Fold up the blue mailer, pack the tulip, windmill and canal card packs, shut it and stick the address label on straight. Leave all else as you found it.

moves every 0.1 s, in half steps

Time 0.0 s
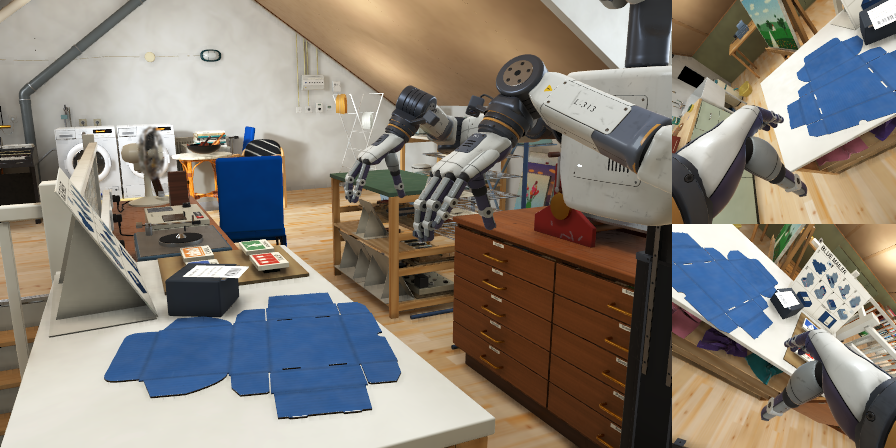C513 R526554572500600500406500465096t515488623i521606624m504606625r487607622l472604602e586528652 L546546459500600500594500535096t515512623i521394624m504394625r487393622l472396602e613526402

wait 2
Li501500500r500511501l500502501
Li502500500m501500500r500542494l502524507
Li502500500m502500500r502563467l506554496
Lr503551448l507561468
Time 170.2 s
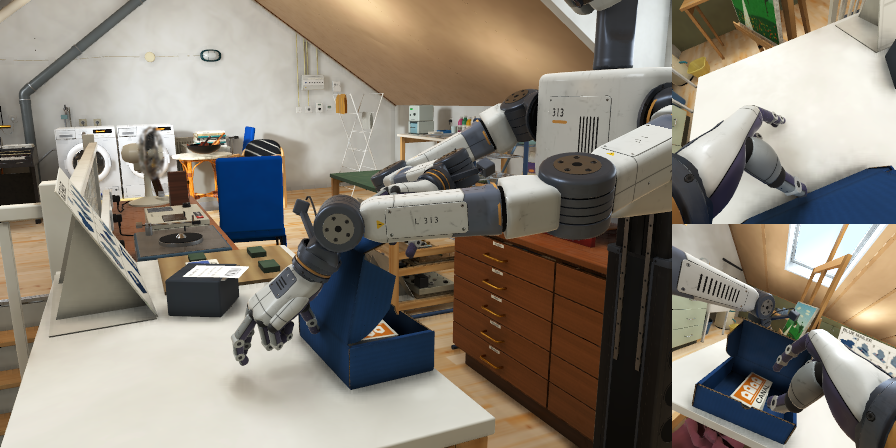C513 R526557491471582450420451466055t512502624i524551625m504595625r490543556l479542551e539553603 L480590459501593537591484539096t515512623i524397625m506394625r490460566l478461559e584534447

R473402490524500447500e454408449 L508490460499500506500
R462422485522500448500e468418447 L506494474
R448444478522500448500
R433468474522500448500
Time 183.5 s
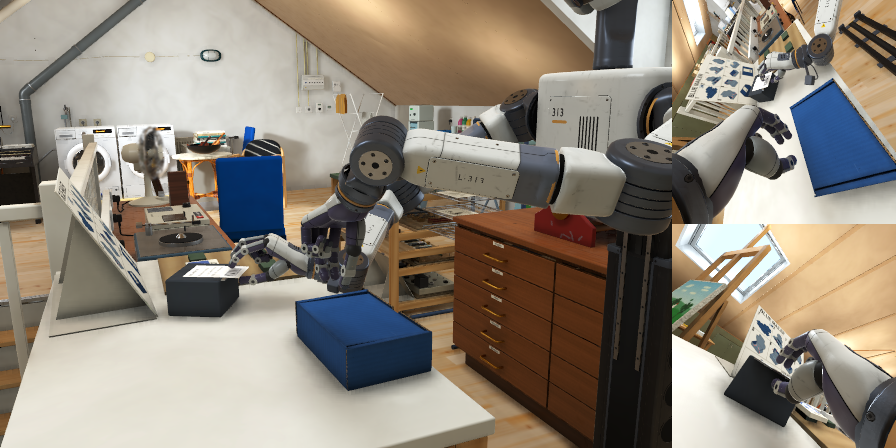C513 R454583531409543500457409500022t515529624i524565625m506565625r490540566l479539560e542557602 L502565461491599496552501414025t515473624i524433625m506433625r490460566l478461559e596528429

Rt500505500i500495500m500495500
Rt500504500i500495500m500495500
Rt500504500i500495500m500495500
Rt500504500i500495500m500495500
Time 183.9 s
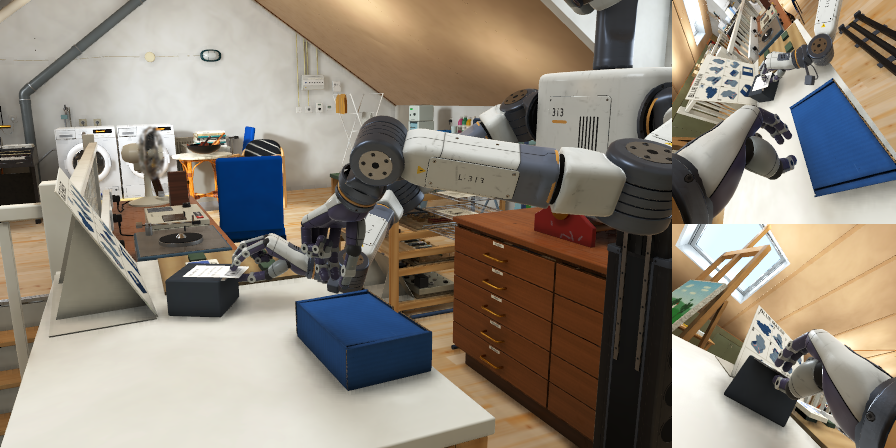C513 R454583531409543500457409500010t515534624i524559625m506559625r490540566l479539560e542557602 L502565461491599496552501414025t515473624i524433625m506433625r490460566l478461559e596528429

Rt500504500i500495500m500495500
Rt500504500i500495500m500495500
Rt500504500i500495500m500495500
Rt500504500i500495500m500495500
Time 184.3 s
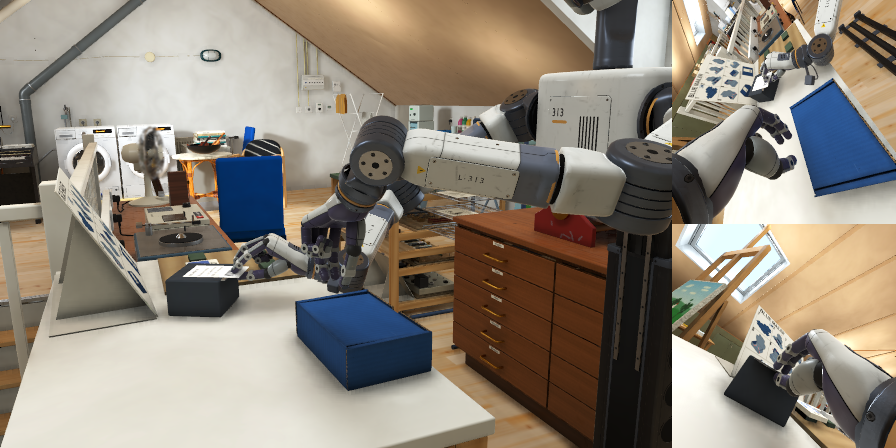C513 R454583531409542500458409500001t515538625i524554626m506554626r490540566l479539560e542557602 L502565461491599496552501414025t515473624i524433625m506433625r490460566l478461559e596528429

R497488500t500502499i499498499m500499499
R497464500t501509497i498496498m499496497r500500499l500500498e489480508
R496442501t502515494i498494497m499494496r500500497e484472516
R497434500t502516494i498493497m499494497l501500497e485470518
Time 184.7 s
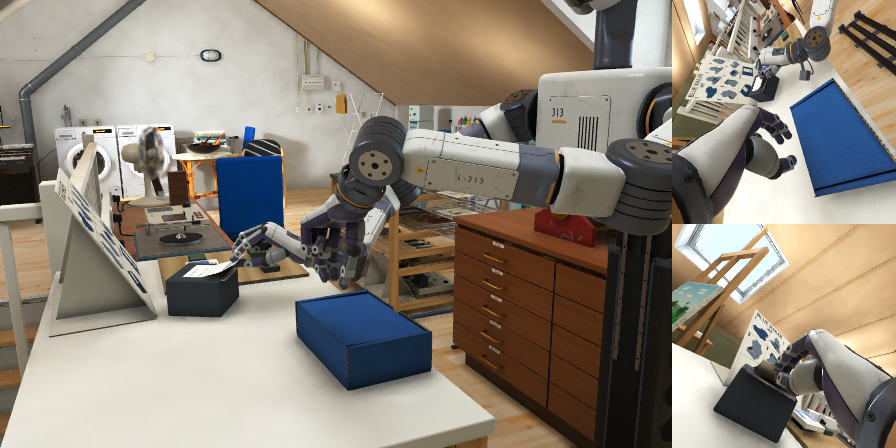C513 R453577531409542500458409500000t515540624i523552625m506552624r490540565l479539558e540554604 L502565461491599496552501414025t515473624i524433625m506433625r490460566l478461559e596528429

R498434501m500494497r500500497e488474518
R502432499t501514495i498493497m500494497r500500497l501501498e489474515
R498436501l500500498e490476514
R497442500r500500497l500500498e490476510
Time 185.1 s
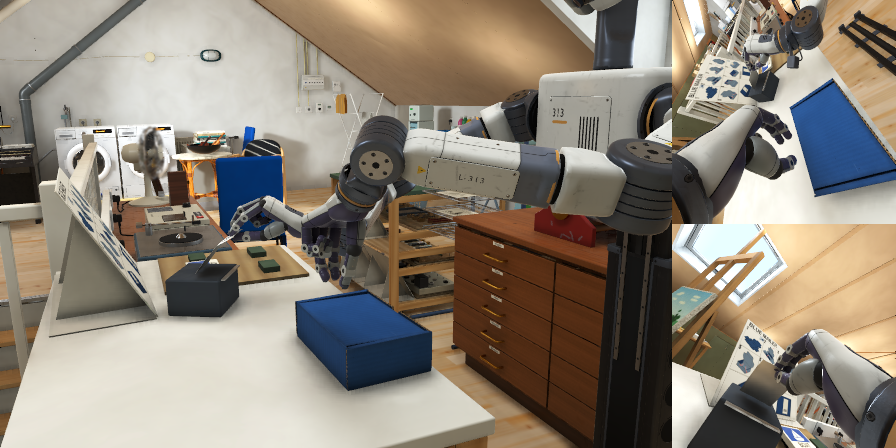C513 R453563531409543500457409500000t515541624i523552625m506551624r490540561l479540555e538548607 L502565461491599496552501414025t515473624i524433625m506433625r490460566l478461559e596528429

R497458500
R500478500r500501497l500501498
R500494500
hold
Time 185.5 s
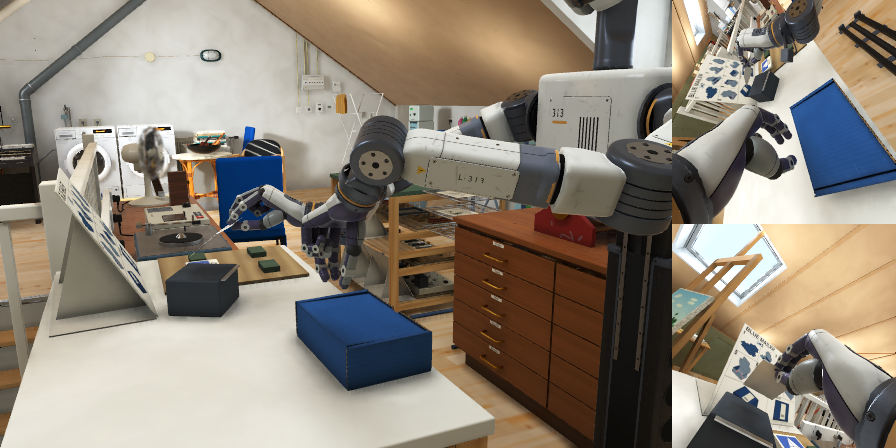C513 R453558531410543500457410500000t515541624i523552625m506551624r490541558l479541553e537546608 L502565461491599496552501414025t515473624i524433625m506433625r490460566l478461559e596528429

Rt500513494i499493497r500501498l500501498
hold
hold
R546502475499488506500r499502499
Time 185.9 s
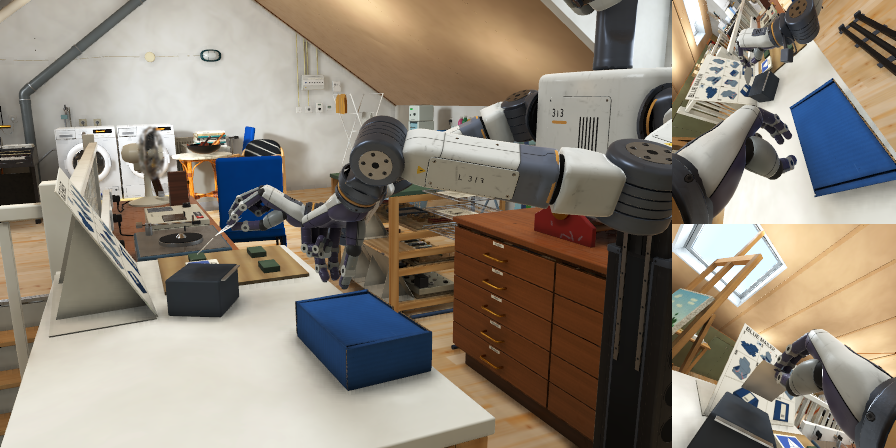C513 R453558531409542499458409500000t515541623i523551625m506551624r490541556l478542551e537546608 L502565461491599496552501414025t515473624i524433625m506433625r490460566l478461559e596528429

R589506450498476511500
R618508435499470513500e511518512
R619506436498470514500e508516504
R618506435498470514500e509518499
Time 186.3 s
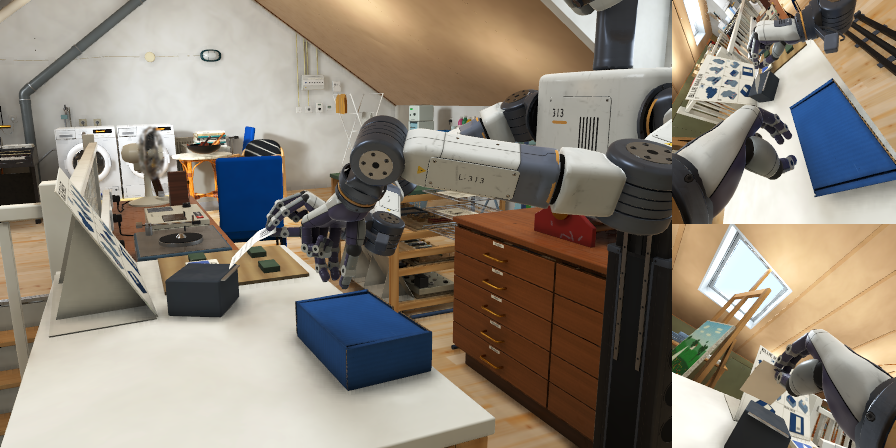C513 R476559518408534480467406493000t515541623i523551625m506551624r490543556l478542551e539549610 L503565461491599496552501414025t515473624i524433625m506433625r490460566l478461559e596528429

R615508434498468514500e510520493
R613506435499468513500e508518487
R615508434499468513500e506520481
R611510432498470514500e507524471
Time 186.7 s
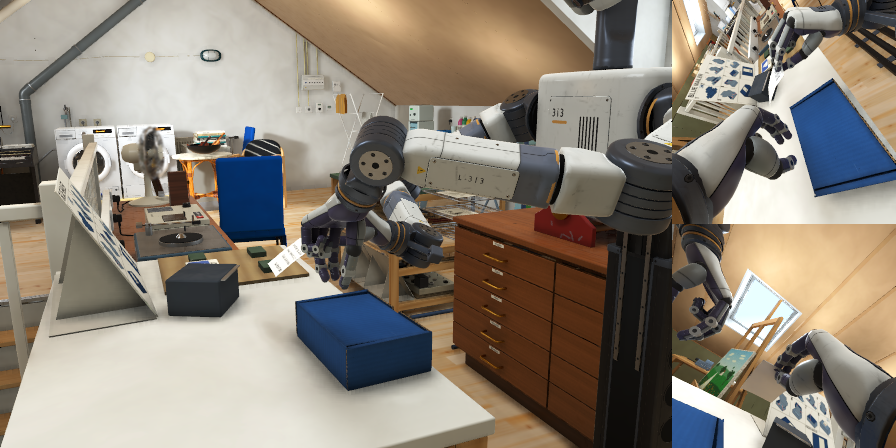C513 R499560504412526461477403488000t515541623i523551625m506551624r490543556l478542551e540553608 L502565461491599496552501414025t515473624i524433625m506433625r490460566l478461559e596528429

R608516427498474514500e509528454
R591530417496482512500e515536431
R574546411497488510500t499513495i499495498e522542413
R551560430500494500500e526540428
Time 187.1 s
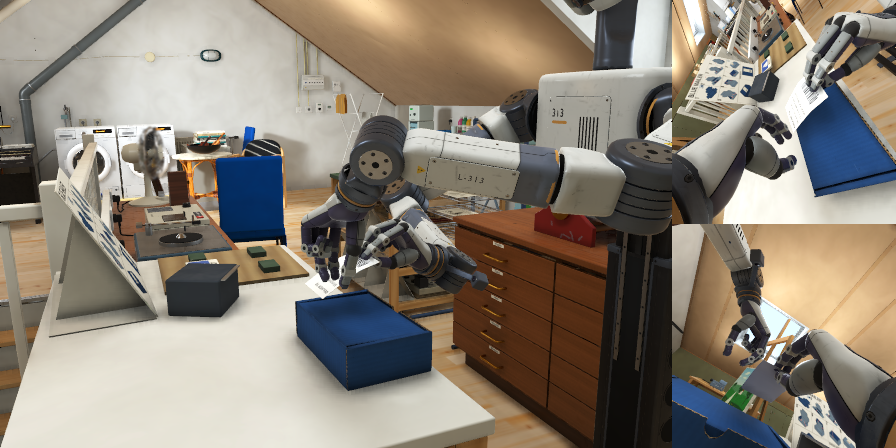C513 R516567487415518450486402488000t515541623i524551625m506551624r490543556l478542551e543560595 L502565461491599496552501414025t515473624i524433625m506433625r490460566l478461559e596528429

R531562457505498489500e523532457
R516556484509500484500e516522484
R508544497507500483500e510514498
R502526503
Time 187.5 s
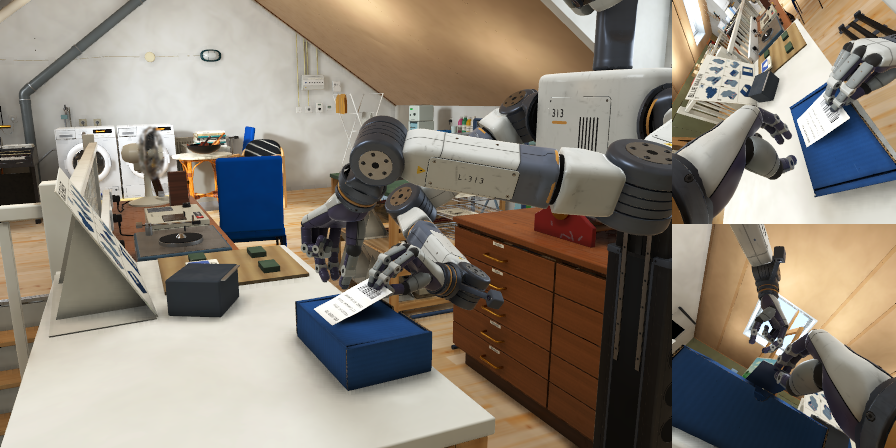C513 R519578484418529451476404484000t515541623i524551625m506551624r490543556l478542551e547565590 L502565461491599496552501414025t515473624i524433625m506433625r490460566l478461559e596529429

hold
R500502500
hold
hold
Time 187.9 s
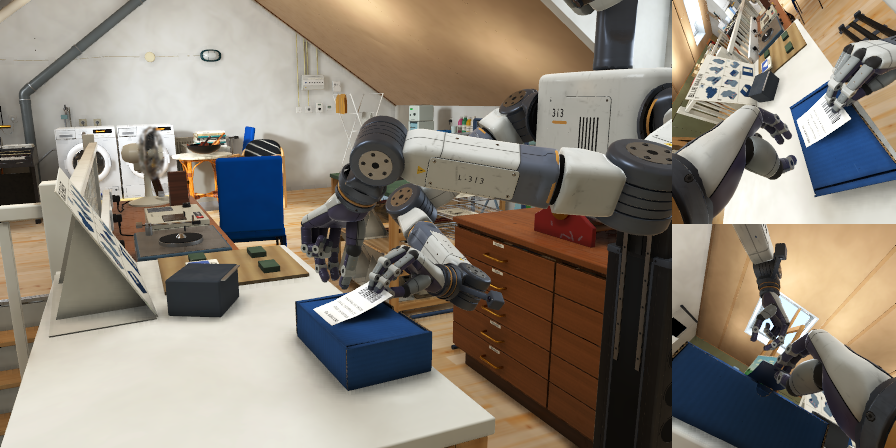C513 R520578484418529451476404484000t515541623i524551625m506551624r490543556l478542551e547566590 L502565461491599496552501414025t515473624i524433625m506433625r490460566l478461559e596528429

R496498498505502487500 L497522524503480498500
R493500497509502474500 L494544548507458495500
R494498495510502466500 L492560562507450493500
R495500496510504466500 L492556555505454494500
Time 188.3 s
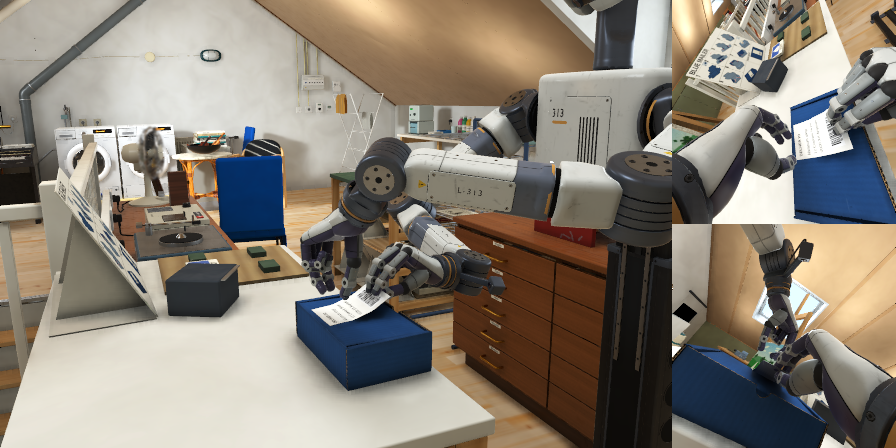C513 R519579483423545454460411479000t515541623i524551625m506551624r490543556l478542551e547565591 L501573470495600498572502430025t515473624i524433625m506433625r490460566l478461559e597532429

R494498495513504466500e492488496 L494556541505466497500
R494500495513504466500e489484495 L498552521502480499500
R493498493511504468500e488484494 L500542507
R494500495510504469500 L500534503
